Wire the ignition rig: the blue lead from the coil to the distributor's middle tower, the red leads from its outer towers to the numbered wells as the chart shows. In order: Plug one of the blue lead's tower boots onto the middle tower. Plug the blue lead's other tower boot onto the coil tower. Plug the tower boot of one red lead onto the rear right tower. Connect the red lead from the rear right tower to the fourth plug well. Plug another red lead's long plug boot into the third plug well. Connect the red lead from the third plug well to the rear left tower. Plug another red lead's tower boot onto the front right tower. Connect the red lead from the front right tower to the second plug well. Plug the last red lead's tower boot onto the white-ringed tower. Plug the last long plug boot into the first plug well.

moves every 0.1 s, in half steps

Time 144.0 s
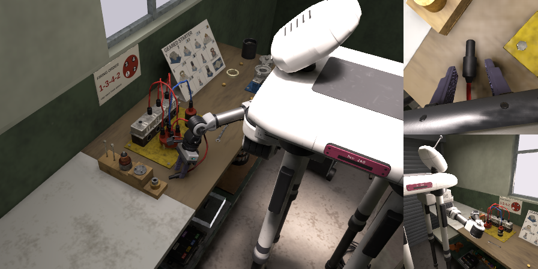C544 R488787488470592473461514591045e591724531

R497518495
hold
hold
hold
R499498502500500500460
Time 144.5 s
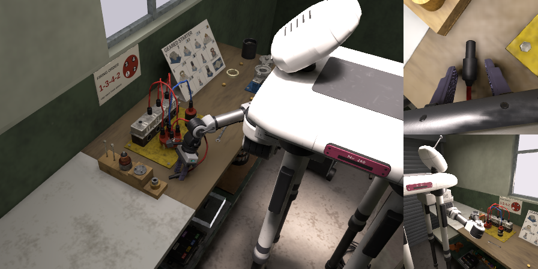C544 R487789487470592474461514591045e590725531

R499500502500500500460
R500500500500500500460
hold
hold
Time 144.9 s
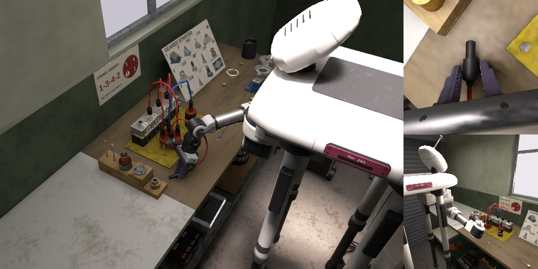C544 R487789487470592474461514591029e590725531

R500500500500500500471
hold
hold
R497488500
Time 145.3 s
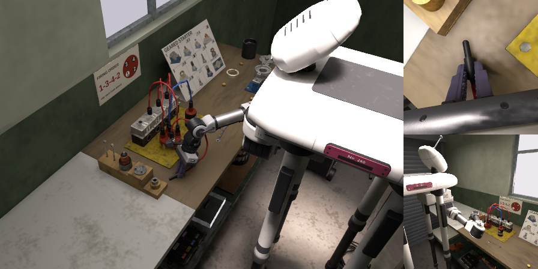C544 R487789487470592474461514591014e590725531

R493466502
R485442509502498497500
R476424517507496491500
R466418527512496484500
